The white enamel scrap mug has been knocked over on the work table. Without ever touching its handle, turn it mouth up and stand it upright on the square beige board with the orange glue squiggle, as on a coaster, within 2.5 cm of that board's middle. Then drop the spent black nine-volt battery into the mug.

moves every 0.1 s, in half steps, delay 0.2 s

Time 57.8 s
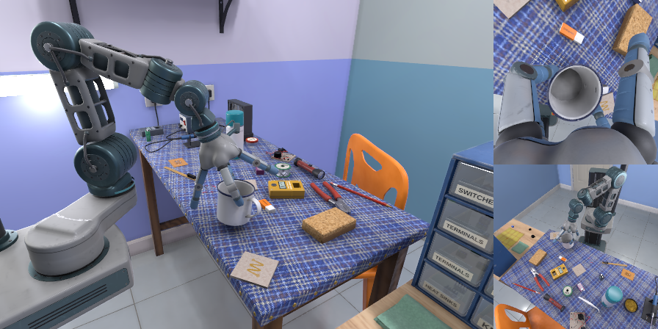C524 R492591416537593503516497401088t500448657i613500647m500555658r384500645e401505418

R521496431500524496500
R522494423500528494500
R524494419500530494500
R524494417500530494500
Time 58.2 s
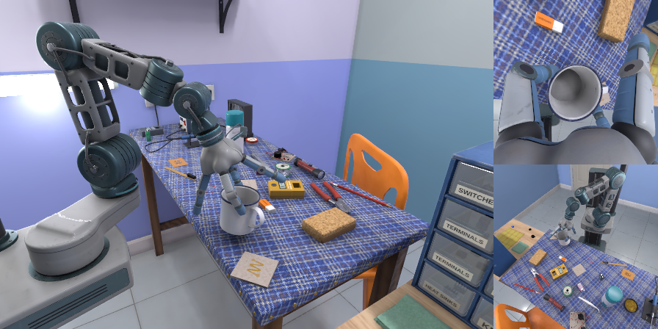C524 R495591404539592498501497400088t500448657i613500647m500555658r384500645e403505418

R524496417500530496500
R524496419498530496500
R524498423498528494500
R517510439498522496500
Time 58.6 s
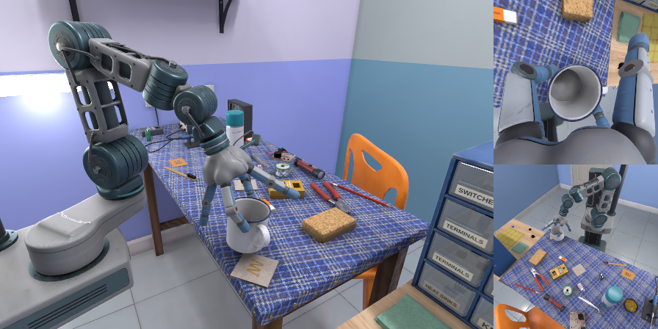C524 R500590386541591489479498402088t500448657i613500647m500555658r384500645e410504418

R512524459500516498500
R505528480
R502526494
R498522500498500498500
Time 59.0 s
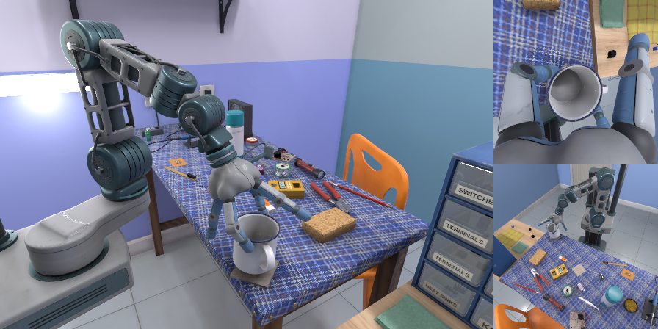C524 R504593375540590483465498406088t500448657i613500647m500555658r384500645e418504415

R500518502
hold
hold
hold
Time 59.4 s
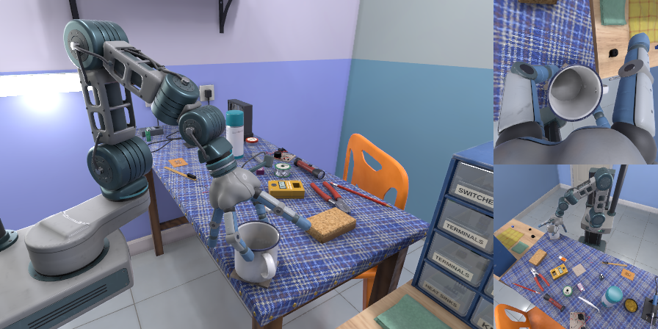C524 R504597374541589482464498407088t500448657i613500647m500555658r384500645e420504414

Rt500503500m500494500r499500499
Rt500501500m500498500
Rt500499500m500501500r501500500
Rt500497500m500503500r501500501
Rt500495500m500505500
R500502500t500483500i505500496m500516500r496500497
Rt500485500i507500495m500512500r494500495
Rt500490500i509500493r494500495
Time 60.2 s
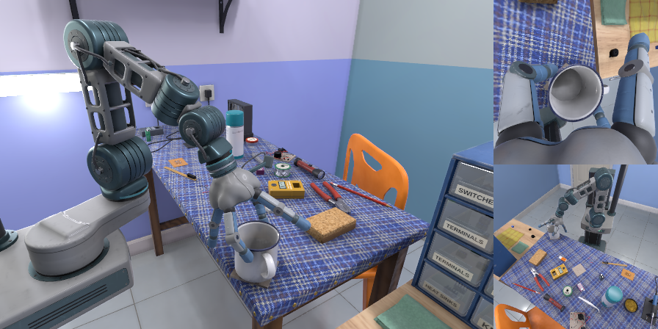C524 R504597375541589482464498407094t500445657i613500647m500558658r384500645e420504413

Rr495500496
Ri505500496
R500496500
R500480500i502500498r499500499
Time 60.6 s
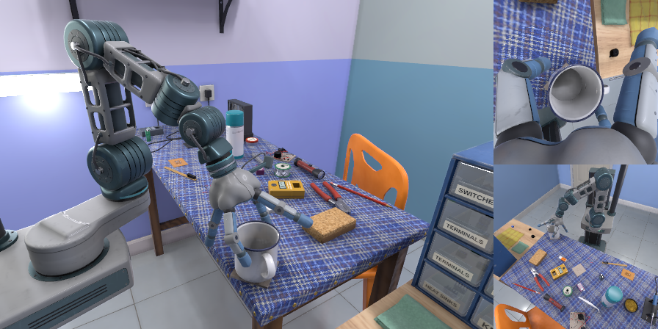C524 R504598375541589482464497407120t500431657i621500641m500569658r378500640e421504413

R500460502
R498438508502498500500
R495428520502494502500
R486444551502484502500
